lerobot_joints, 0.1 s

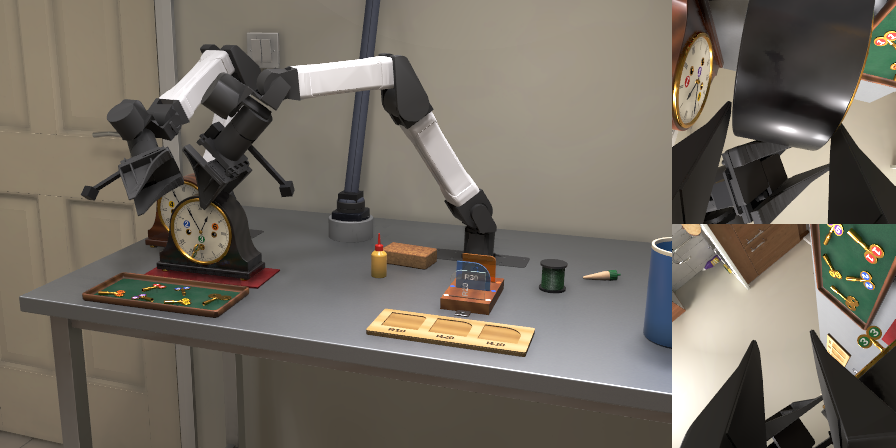R joints -12 -23 144 5 41 -96, 411 -276 149, 68 62 -39, -52 4 -85, 38. L joints 52 34 61 49 65 -27, 336 -149 151, -1 -69 -73, 100 2 -4, 75. Camera 1673 613 512, -90 -35 -26, -36 93 -1
{"right_j1.pos": -12.4, "right_j2.pos": -23.1, "right_j3.pos": 143.9, "right_j4.pos": 5.3, "right_j5.pos": 41.3, "right_j6.pos": -96.2, "right_grip.pos": 51, "left_j1.pos": 52.4, "left_j2.pos": 33.6, "left_j3.pos": 61.1, "left_j4.pos": 48.8, "left_j5.pos": 64.7, "left_j6.pos": -27.0, "left_grip.pos": 100}

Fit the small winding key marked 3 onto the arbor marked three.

{"right_j1.pos": -12.4, "right_j2.pos": -23.1, "right_j3.pos": 143.9, "right_j4.pos": 5.3, "right_j5.pos": 41.3, "right_j6.pos": -96.2, "right_grip.pos": 51, "left_j1.pos": 50.9, "left_j2.pos": 30.0, "left_j3.pos": 62.0, "left_j4.pos": 51.7, "left_j5.pos": 63.9, "left_j6.pos": -28.4, "left_grip.pos": 100}
